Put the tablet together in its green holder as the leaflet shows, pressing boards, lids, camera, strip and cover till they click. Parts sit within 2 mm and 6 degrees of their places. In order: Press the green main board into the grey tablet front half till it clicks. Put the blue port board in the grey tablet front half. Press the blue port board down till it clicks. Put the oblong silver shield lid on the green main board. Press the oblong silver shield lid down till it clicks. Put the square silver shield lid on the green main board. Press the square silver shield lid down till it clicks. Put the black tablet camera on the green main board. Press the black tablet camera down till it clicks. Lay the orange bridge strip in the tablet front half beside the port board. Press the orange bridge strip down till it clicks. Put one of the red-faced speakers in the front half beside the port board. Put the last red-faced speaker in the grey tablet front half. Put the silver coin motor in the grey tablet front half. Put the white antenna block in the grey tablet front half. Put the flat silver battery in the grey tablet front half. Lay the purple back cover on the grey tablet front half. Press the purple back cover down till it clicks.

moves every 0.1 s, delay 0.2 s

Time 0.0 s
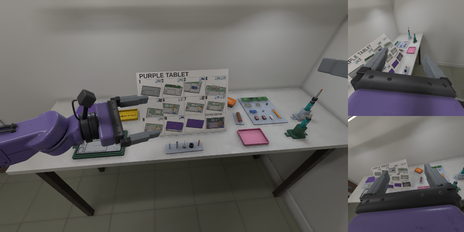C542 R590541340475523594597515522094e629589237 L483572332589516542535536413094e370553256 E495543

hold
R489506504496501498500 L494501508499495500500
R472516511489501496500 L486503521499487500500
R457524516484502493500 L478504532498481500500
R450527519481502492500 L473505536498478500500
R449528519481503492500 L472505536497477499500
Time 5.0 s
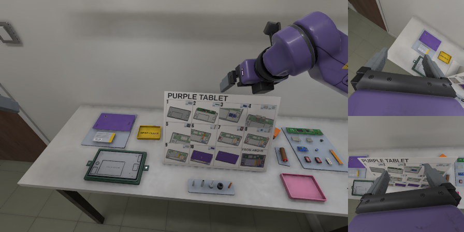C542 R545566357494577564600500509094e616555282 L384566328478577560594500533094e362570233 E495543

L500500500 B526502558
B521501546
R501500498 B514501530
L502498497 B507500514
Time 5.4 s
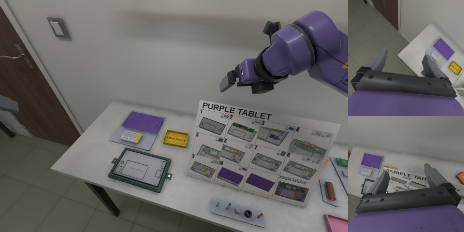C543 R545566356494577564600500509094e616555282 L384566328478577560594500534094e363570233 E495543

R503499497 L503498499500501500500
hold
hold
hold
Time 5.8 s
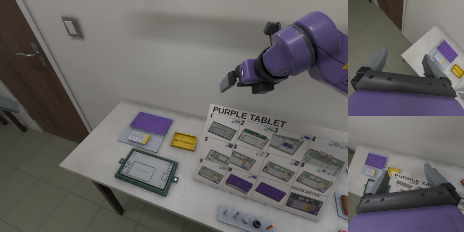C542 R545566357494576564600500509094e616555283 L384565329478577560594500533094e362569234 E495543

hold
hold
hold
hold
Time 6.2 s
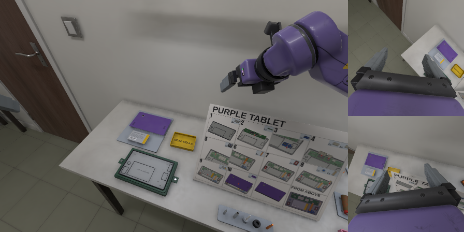C542 R545566357494576564600500509094e616555282 L384566329478577560594500533094e363569234 E495543

hold
R500500500
hold
E499500
E486502
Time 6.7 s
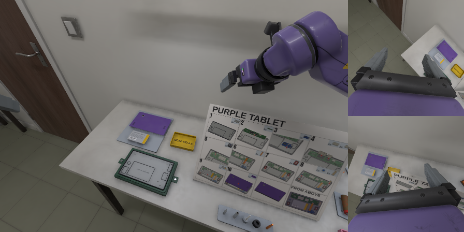C542 R545566356494576564600500509094e616556282 L384566329478577560594500533094e363569234 E495543

E461505
E435509
E423510
E434509
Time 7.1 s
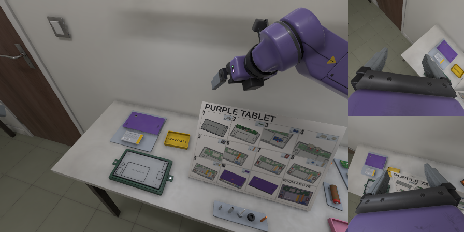C543 R530565362486576563598500522094e609555297 L373565314471577557589500545094e364569218 E487544

hold
hold
hold
hold
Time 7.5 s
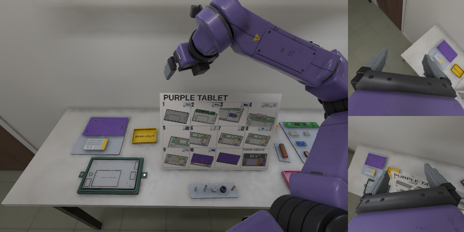C545 R501565366473576558590500543094e593555321 L359565285459577549577500563094e371569189 E475546

hold
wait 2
R517488494499503500500
R536478487499506500500
R553478481499508499500
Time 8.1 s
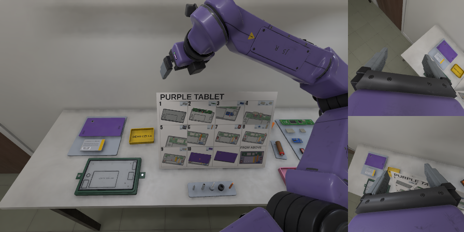C545 R501564366473577558591500542094e593555321 L359565284459577549577500564094e371569188 E474546

R560488479498510499500
R562499479497510499500
R562507481497511499500
R562511481497510499500
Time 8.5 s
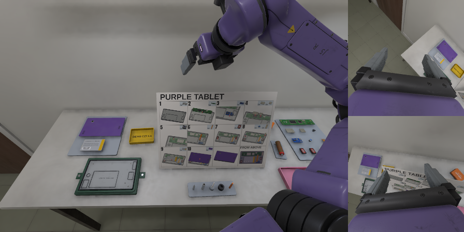C545 R521559359479578559595500532094e603558313 L359565285459577549577500564094e371569188 E474546

R563514482497511499500
R563516483497510499500
R563519485497511499500
R562521486498510499500
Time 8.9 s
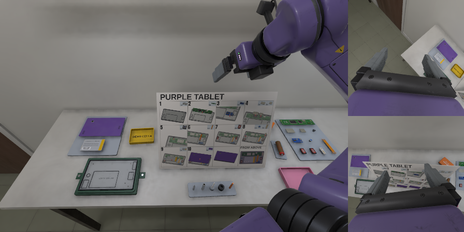C545 R543563353487580559598501520094e613571301 L359565284459577549577500564094e371569188 E474546

R562523487498510499500
R562523488497510499500
R562524489497511499500e508532453
R562523491497511499500
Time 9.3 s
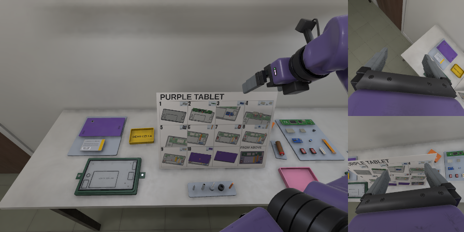C545 R565570348494581558600501509094e619587288 L359565284459577549577500564094e371569188 E474546

R563523492497511499500
R563523493497510499500
R563523494498510499500
R563524495498510499500
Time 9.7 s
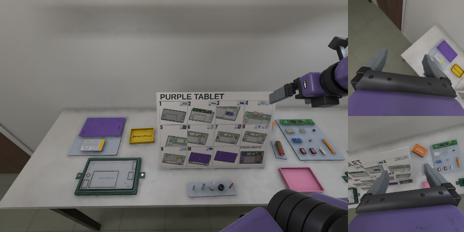C545 R587579345501583556600501496094e620597271 L359565284459577549577500564094e371569188 E474546

R562525496498510499500
R561527497497510499500
R560529498498510500500
R559531500498510500500
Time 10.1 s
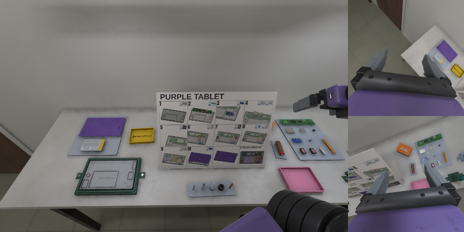C545 R609587344508584553599501484094e617603260 L359565284459577549577500564094e371569188 E474546

R558533501498510500500
R558534502498509500500
R556534502498509500500
R552536502498508499500
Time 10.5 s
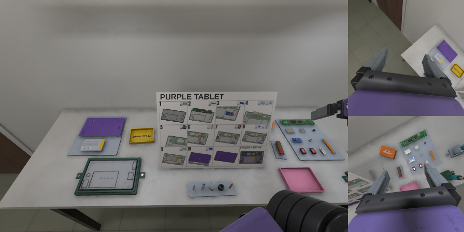C545 R630599344513586550596501473094e615608255 L359565284459577549577500564094e371569188 E474546

R546539502499507499500
R537544502
R528544502e487521501
R516535502
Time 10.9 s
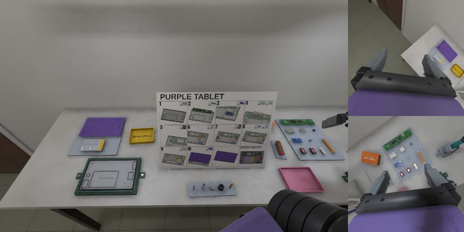C545 R647612344517587547594501465094e612612254 L359565284459577549577500564094e371569188 E474546

R507522501
R501510500
hold
R500500500
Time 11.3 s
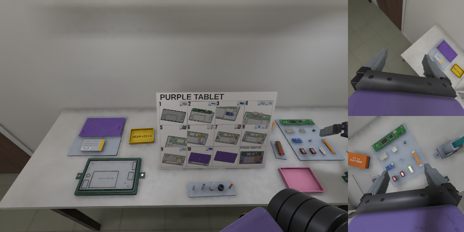C545 R651622345518587547594500465094e609617254 L359565284459577549577500564094e371569188 E474546

hold
hold
hold
R499508522502494499479
R497516545505488499500
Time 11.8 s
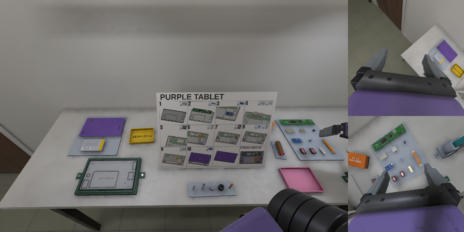C545 R651623345518586547594500465094e609617254 L359565284459577549577500564094e371569188 E474546

R496523562507484498500
R496524566508482498500
R495523566509482498500e504495534
R495522564509483499500e507488532
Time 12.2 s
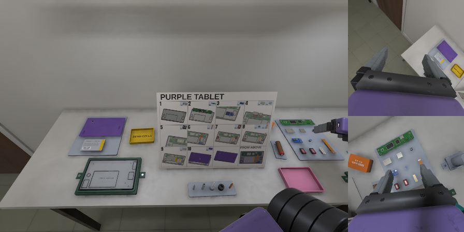C545 R650628360512583554598500478073e609619265 L359565284459577549577500564094e371569188 E474546

R495521561508486499500e509482532
R497520555506490499500e507481533
R498517538e505485522
R499513518502498500500e503492510
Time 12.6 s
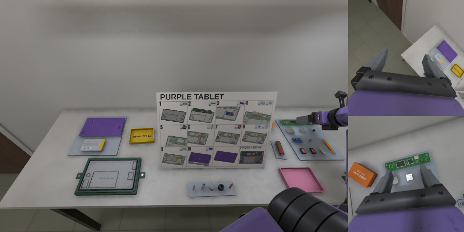C545 R648636383501578562600500498073e612614277 L359565284459577549577500564094e371569188 E474546

R500508504
hold
hold
hold
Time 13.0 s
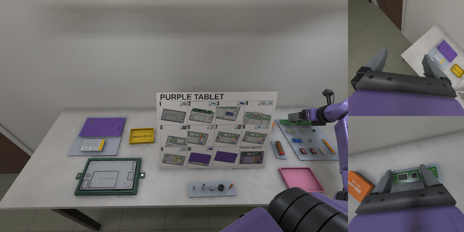C545 R648641390499577564600500501073e612612280 L359565284459577549577500564094e371569188 E474546

hold
hold
hold
R499505500500500500492
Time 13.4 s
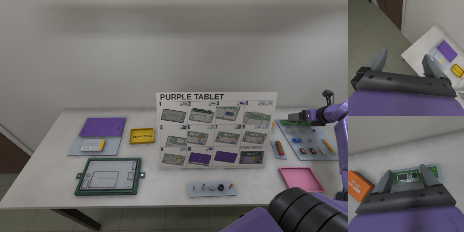C545 R648641389499577564600500501073e612612279 L359565284459577549577500564094e371569188 E474546

R498510500
R499513500
R499512500
hold
R500503500
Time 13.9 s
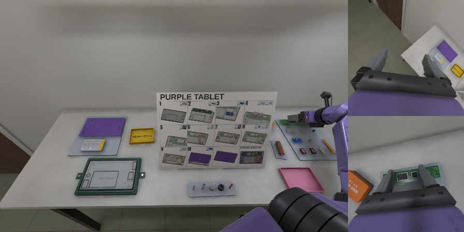C545 R648644389499577564600500501065e611613279 L359565284459577549577500564094e371569188 E474546

hold
hold
R501503500500500500491
hold
